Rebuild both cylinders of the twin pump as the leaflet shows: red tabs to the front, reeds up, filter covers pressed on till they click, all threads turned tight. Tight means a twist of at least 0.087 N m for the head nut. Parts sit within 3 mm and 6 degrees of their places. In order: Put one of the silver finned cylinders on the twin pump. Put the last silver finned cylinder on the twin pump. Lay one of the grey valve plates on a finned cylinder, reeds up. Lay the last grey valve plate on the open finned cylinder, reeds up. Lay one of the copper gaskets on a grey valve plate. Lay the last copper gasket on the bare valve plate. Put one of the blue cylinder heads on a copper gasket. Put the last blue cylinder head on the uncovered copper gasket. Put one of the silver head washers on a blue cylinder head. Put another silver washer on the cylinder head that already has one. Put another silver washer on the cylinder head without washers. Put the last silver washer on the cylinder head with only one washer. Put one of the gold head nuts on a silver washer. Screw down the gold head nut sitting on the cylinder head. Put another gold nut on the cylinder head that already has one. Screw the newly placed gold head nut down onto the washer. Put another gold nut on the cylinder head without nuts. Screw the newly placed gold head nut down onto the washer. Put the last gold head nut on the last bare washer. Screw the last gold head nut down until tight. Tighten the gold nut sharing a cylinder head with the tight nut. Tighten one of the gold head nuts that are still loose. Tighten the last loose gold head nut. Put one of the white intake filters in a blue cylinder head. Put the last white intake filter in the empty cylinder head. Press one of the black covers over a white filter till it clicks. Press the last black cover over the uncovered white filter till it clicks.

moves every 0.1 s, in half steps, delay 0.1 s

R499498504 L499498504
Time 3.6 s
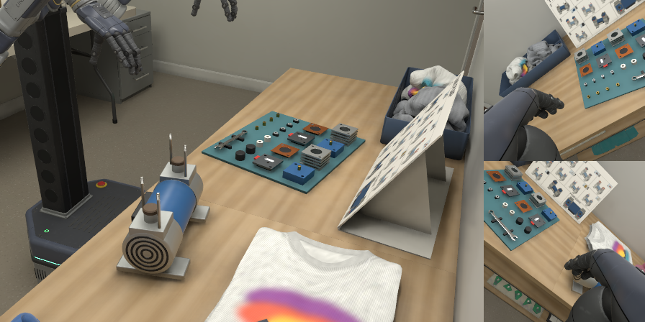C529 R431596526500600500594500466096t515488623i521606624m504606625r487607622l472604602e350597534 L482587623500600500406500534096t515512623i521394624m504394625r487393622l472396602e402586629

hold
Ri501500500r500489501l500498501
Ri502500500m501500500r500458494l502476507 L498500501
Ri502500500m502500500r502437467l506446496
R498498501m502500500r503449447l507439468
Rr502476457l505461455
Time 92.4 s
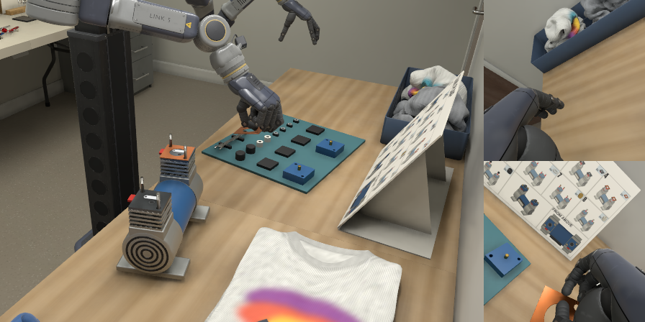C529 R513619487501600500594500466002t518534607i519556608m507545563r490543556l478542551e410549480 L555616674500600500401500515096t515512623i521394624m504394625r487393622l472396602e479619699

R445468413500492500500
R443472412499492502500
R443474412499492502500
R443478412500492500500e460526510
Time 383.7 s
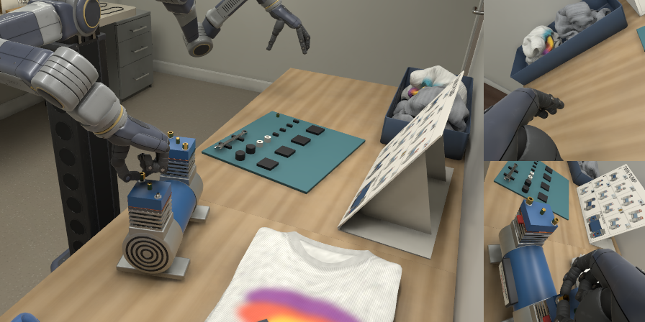C529 R463615430500600500581500559000t518535607i519556608m506545569r490541563l479541556e382571455 L543616645500600500401500516096t515512623i521394624m504394625r487393622l472396602e467619671

Rt501499499i499501499
Rt501498499i499504500
Ri499505500
Rt498499500i502503500
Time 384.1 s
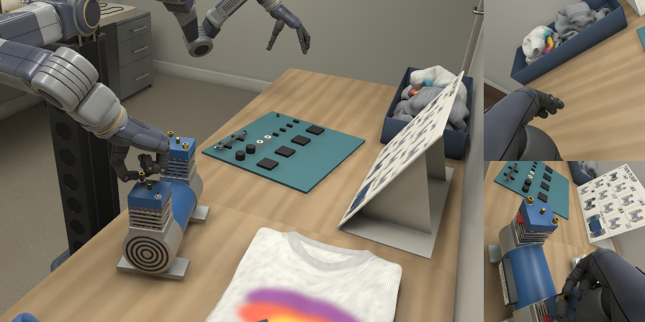C529 R463615430500600500581500559003t519534606i518558608m506545569r490541563l479541556e382571455 L543616645500600500401500516096t515512623i521394624m504394625r487393622l472396602e467619671

Rt493500500i506501500
Rt490501500i509498500
Rt491501500i507497500
Rt496503500i503495499
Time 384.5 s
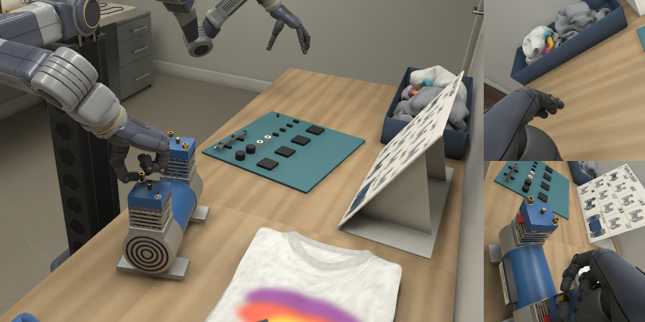C529 R463615430500600500581500559004t512534606i526559608m506545569r490541563l479541556e382571455 L543616645500600500401500516096t515512623i521394624m504394625r487393622l472396602e467619671

Rt502506499i498493498
Rt505508498i495492497
Rt506506499i496494498
hold
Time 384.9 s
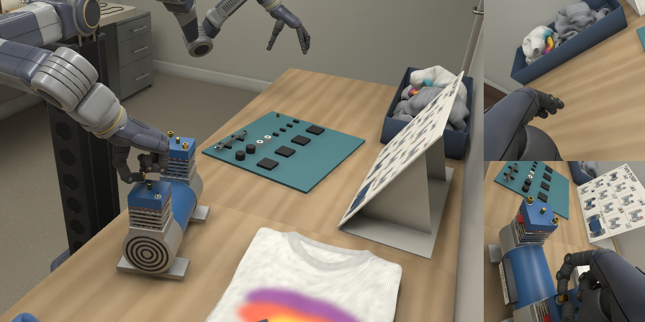C529 R463615430500600500581500559000t510537606i525554607m506545569r490541563l479541556e382571455 L543616645500600500401500516096t515512623i521394624m504394625r487393622l472396602e467619671

Rt505505498
hold
Rt505505497i497496497
hold
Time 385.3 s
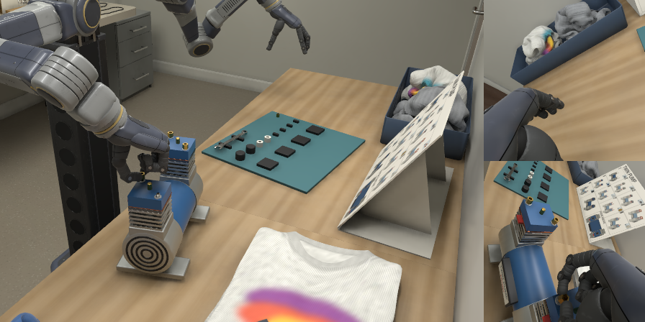C529 R463615430500600500581500559000t513536607i524554608m506545569r490541563l479541556e382571455 L543616645500600500401500516096t515512623i521394624m504394625r487393622l472396602e467619671

Rt505505497i497496497
hold
Rt504506497i498495497
Rt501500499i499500500
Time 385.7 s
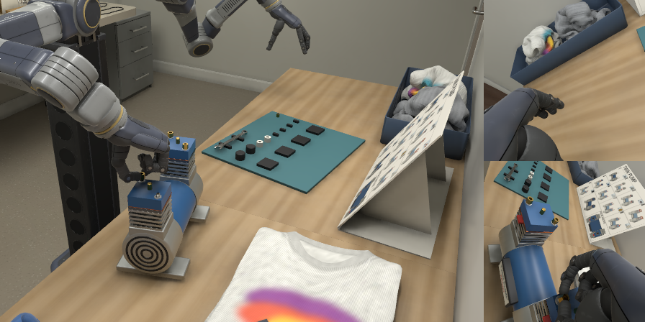C529 R463615430500600500581500559000t515535607i522555608m506545569r490541563l479541556e382571455 L543616645500600500401500516096t515512623i521394624m504394625r487393622l472396602e467619671

Rt500499499i500503500
Rt499498499i501505500
Rt498499500i502504500
Rt496499500i503501500
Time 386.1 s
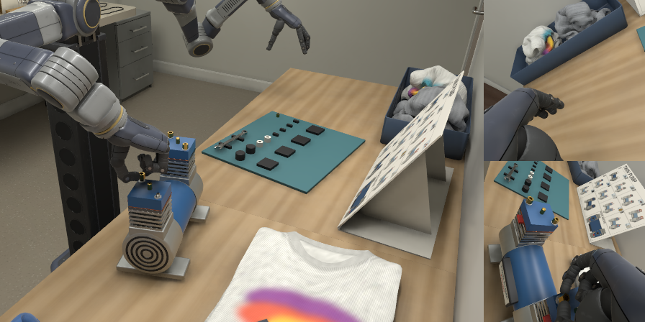C529 R463615430500600500581500559004t515534606i522559608m506545569r490541563l479541556e382571455 L543616645500600500401500516096t515512623i521394624m504394625r487393622l472396602e467619671

Rt495500500i505498500
Rt495501500i505497500
Rt497502500i502497500
Rt501505499i499495498
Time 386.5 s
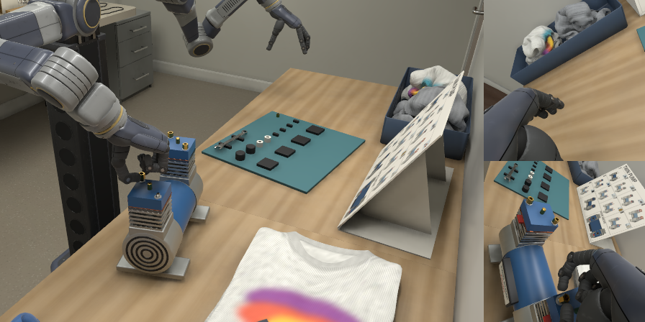C529 R463615430500600500581500559003t510534606i528558608m506545569r490541563l479541556e382571455 L543616645500600500401500516096t515512623i521394624m504394625r487393622l472396602e467619671

Rt504507498i496493497
Rt505508498i495492497
Rt505505499i497495499
hold
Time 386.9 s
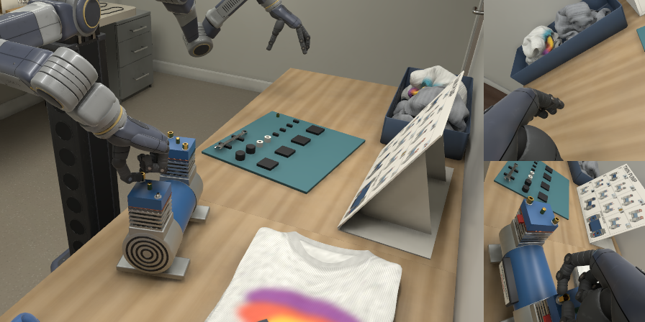C529 R463615430500600500581500559000t511537607i525554607m506545569r490541563l479541556e382571455 L543616645500600500401500516096t515512623i521394624m504394625r487393622l472396602e467619671

hold
hold
Ri497496497
hold
hold
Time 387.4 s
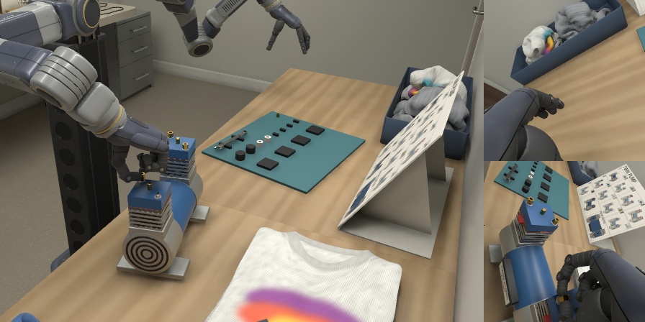C529 R463615430500600500581500559000t513536607i525554608m506545569r490541563l479541556e382571455 L543616645500600500401500516096t515512623i521394624m504394625r487393622l472396602e467619671

hold
hold
Rt501505497i499497498
Rt498500498i501501499
Rt496498499i503504500
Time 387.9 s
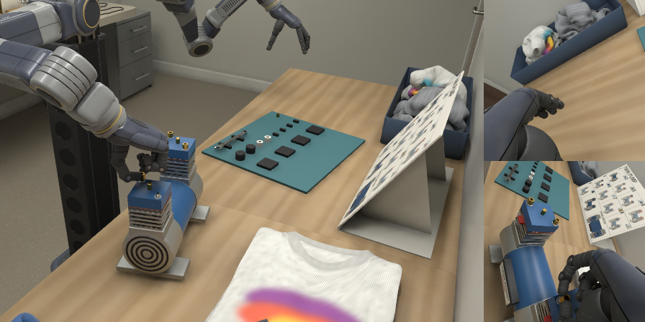C529 R462615430500600500581500559000t513536607i524554608m506545569r490541563l479541556e382571455 L543616645500600500401500516096t515512623i521394624m504394625r487393622l472396602e467619671

Rt498498499i502504500
Rt502498500i499504501
Rt506498500i495503500
Rt507498500i493503500
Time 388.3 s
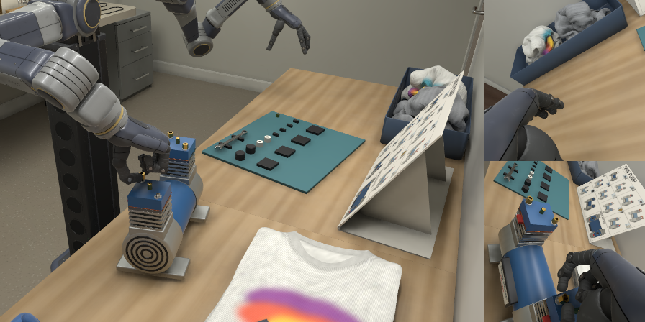C529 R463615430500600500581500559004t513533606i524559608m506545569r490541563l479541556e382571455 L543616645500600500401500516096t515512623i521394624m504394625r487393622l472396602e467619671

Rt499500500i501500500
Rt500499500i499501500m500499502r500500501l500500501
Rt502499500i497502500m500499505r500499503l500498503
hold
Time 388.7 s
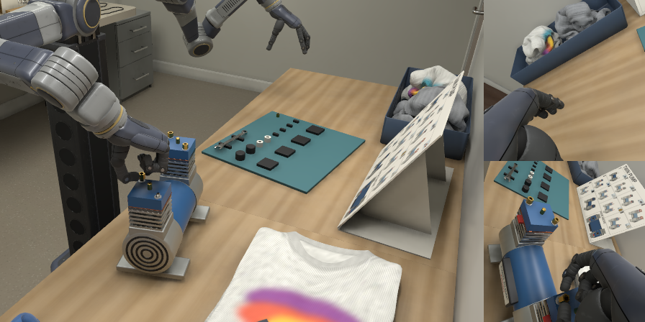C529 R463615430500600500581500559006t515532606i521561608m506544572r490541564l478540557e382571455 L543616645500600500401500516096t515512623i521394624m504394625r487393622l472396602e467619671

Rt502505500i498495500l500499503
Ri500495500
Rt500504500i500495500
Rt500498500i500495500
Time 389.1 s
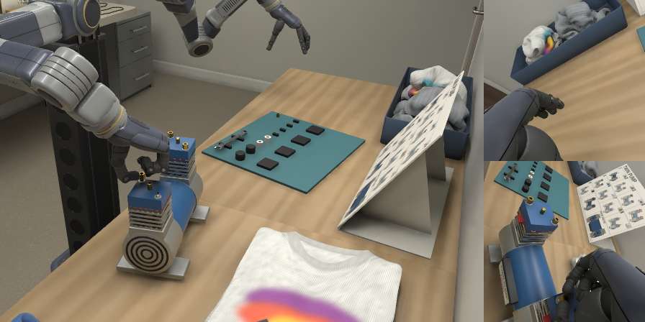C529 R463615430500600500581500559001t517535607i519558608m506544574r490540565l478539560e382571455 L543616645500600500401500516096t515512623i521394624m504394625r487393622l472396602e467619671

Rt500499499i500498499l501500499
Rt501502498i501496497m500500498r500500498l501500498
Rt501504498m500500497r500500497l501500497
Rt501505498i501496498m500500497
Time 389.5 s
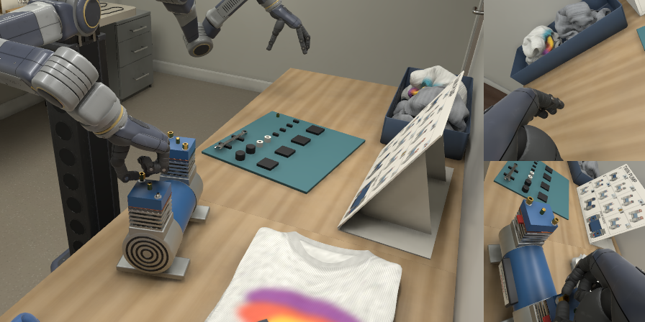C529 R463615430500600500581500559001t518534606i519556608m507544573r490540564l479539559e382571455 L543616645500600500401500516096t515512623i521394624m504394625r487393622l472396602e467619671

Rm500500497r500500497l501500497
Ri501495498m500500497r500500497
Rm500500497l500500498
Rm500500497r500500497l500500498
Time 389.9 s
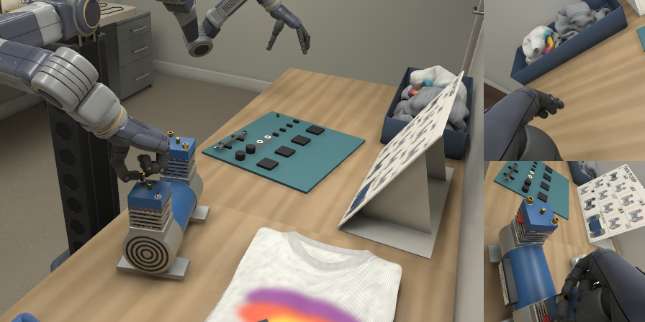C529 R463615430500600500581500559000t518535606i519556608m507544569r491540561l480539555e382571455 L543616645500600500401500516096t515512623i521394624m504394625r487393622l472396602e467619671

hold
Rt500504498m500500497r499501497l500501498
hold
Rm500500497l500501498
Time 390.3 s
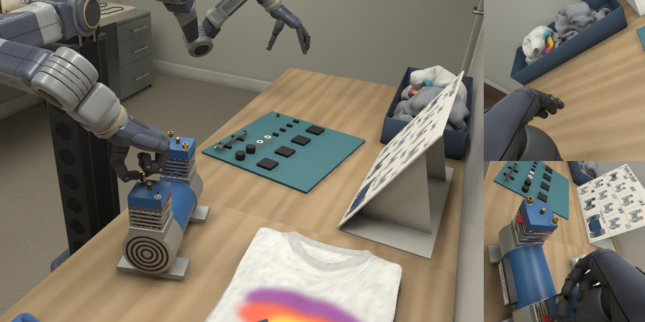C529 R463615430500600500581500559000t518535606i519556608m507544565r490540557l479540553e382571455 L543616645500600500401500516096t515512623i521394624m504394625r487393622l472396602e467619671

hold
Rm500501498r500502499l500501499
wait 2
Rt500503499i500498499m500499501r500499501l500499501
Rt500499500i500504500m500499503r500499502l500499502
Rt499498500i501505500r500499503
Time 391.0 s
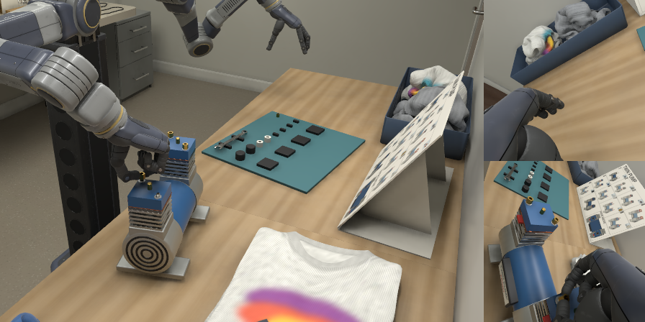C529 R463615430500600500581500559002t517534606i519558608m507544565r490541558l478540553e382571455 L543616645500600500401500516096t515512623i521394624m504394625r487393622l472396602e467619671

Rt497498500i504503500m500500503r500499503l501500502
Rt493500500i507500500m500500502l501500502
Rt491501500i508497500m500500502r500500502
Rt493502500i505496500m500500502
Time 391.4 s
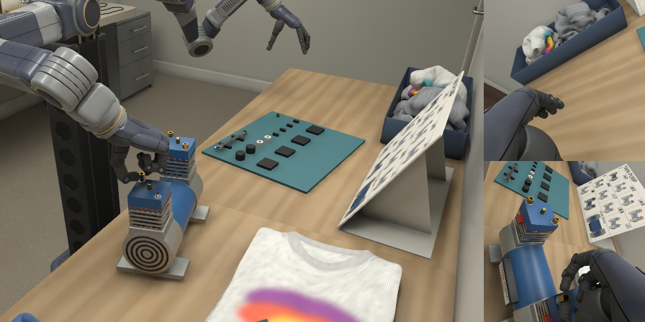C529 R463615430500600500581500559003t511534606i526559608m507544567r490540560l479540555e382571455 L543616645500600500401500516096t515512623i521394624m504394625r487393622l472396602e467619671

Rt498504499i501495499r500500501l500500501
Rt503506499i497493498r500500501
Rt506508498i495492497m500500501
Rt506505499r500500501l500499501
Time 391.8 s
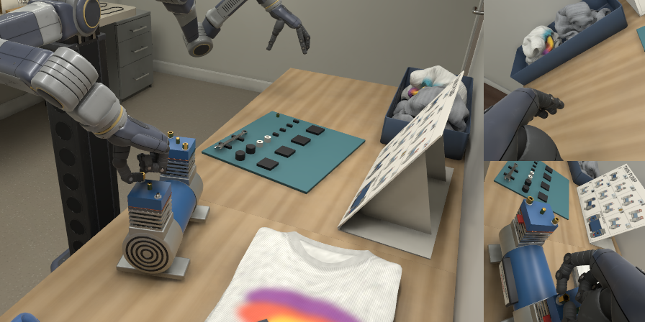C529 R463615430500600500581500559000t510537606i526553607m507544569r490540562l478540556e382571455 L543616645500600500401500516096t515512623i521394624m504394625r487393622l472396602e467619671

Ri497496498m500500501
Rt506504498i497496498
Ri496496497
Rt506505497i496496497
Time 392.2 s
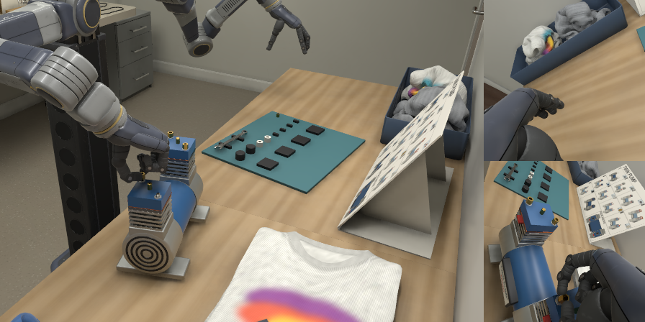C529 R463615430500600500581500559000t513536607i523555609m507544570r490540562l478539556e382571455 L543616645500600500401500516096t515512623i521394624m504394625r487393622l472396602e467619671

Rt506505497i496496497
Rt506506497i497495497r500500501
hold
Rt504506496m500500501
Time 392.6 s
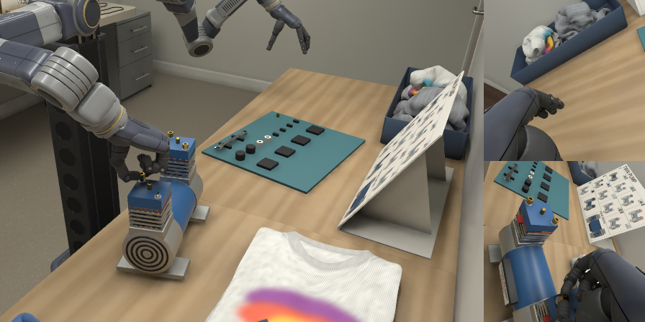C529 R463615430500600500581500559000t518535607i519556609m507544570r490540563l478539556e382571455 L543616645500600500401500516096t515512623i521394624m504394625r487393622l472396602e467619671

Rt502499499i500501500
Rt502498499i500504500
Ri499505500
Rt498499500i501504500
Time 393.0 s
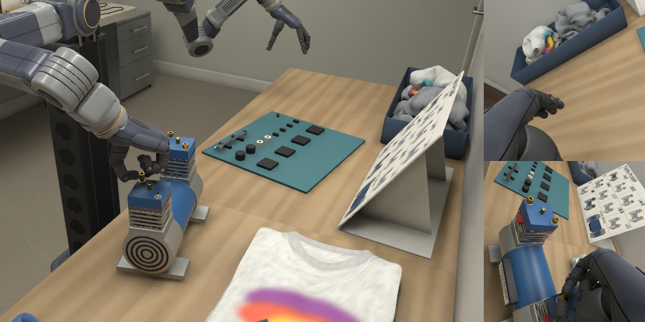C529 R463615430500600500581500559003t520533606i518559609m507544570r490540563l478539556e382571455 L543616645500600500401500516096t515512623i521394624m504394625r487393622l472396602e467619671

Rt493500500i505501500
Rt490501500i509498500
Rt490502500i508496500
Rt495503500i504495499
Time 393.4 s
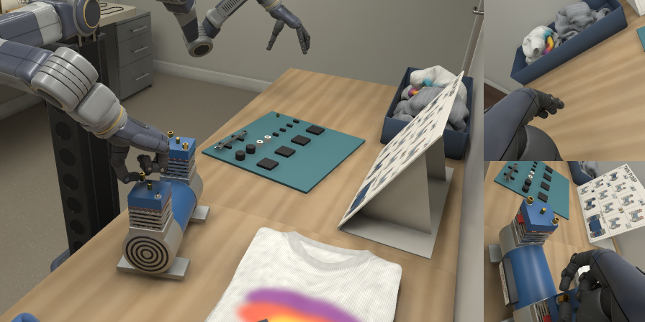C529 R463615430500600500581500559002t509534606i527558609m507544570r490540563l478539556e382571455 L543616645500600500401500516096t515512623i521394624m504394625r487393622l472396602e467619671

Rt501505499i499494498
Rt505507498i496492497
Rt506506499i496493498
Ri497496499
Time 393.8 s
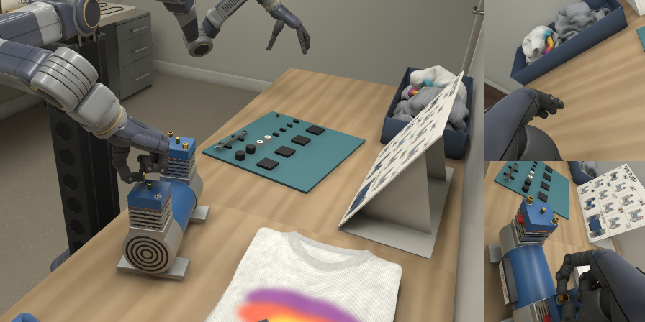C529 R463615430500600500581500559000t510537606i526553608m507544570r490540563l478539556e382571455 L543616645500600500401500516096t515512623i521394624m504394625r487393622l472396602e467619671

Rt505504498i496496498
Rt506504497
Ri496496497
Rt506505497
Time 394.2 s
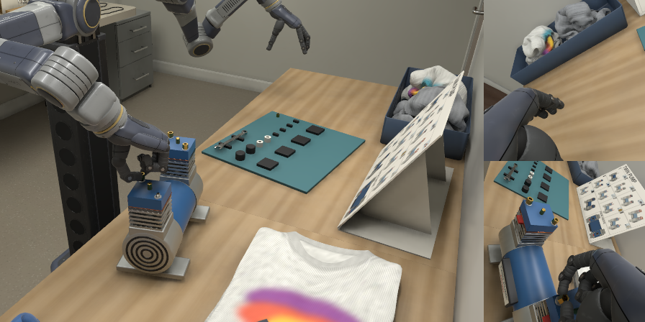C529 R463615430500600500581500559000t514535606i522555609m507544570r490540563l478539556e382571455 L543616645500600500401500516096t515512623i521394624m504394625r487393622l472396602e467619671

Rt506506497i497496497
Rt506506497i498495497
hold
Rt503500500i499500500
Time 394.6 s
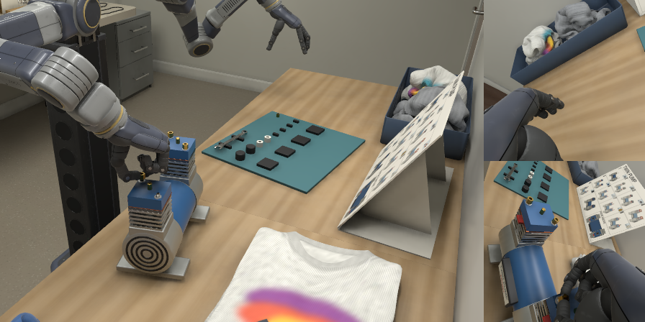C529 R463615430500600500581500559000t518535606i519556609m507544570r490540563l478539556e382571455 L543616645500600500401500516096t515512623i521394624m504394625r487393622l472396602e467619671

Rt502499500i499503500
Rt502498499i499505499
Rt500498499i500504499
Rt495499500i504502500
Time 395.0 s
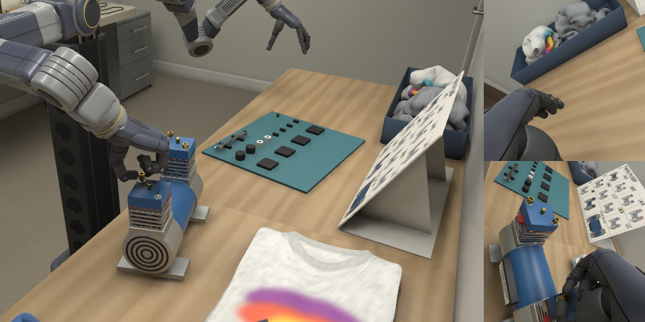C529 R463615430500600500581500559005t520533605i518560608m507544570r490540563l478539556e382571455 L543616645500600500401500516096t515512623i521394624m504394625r487393622l472396602e467619671

Rt491500500i508499500
Rt489502500i509497500
Rt492503500i505496500
Rt498504499i501494499
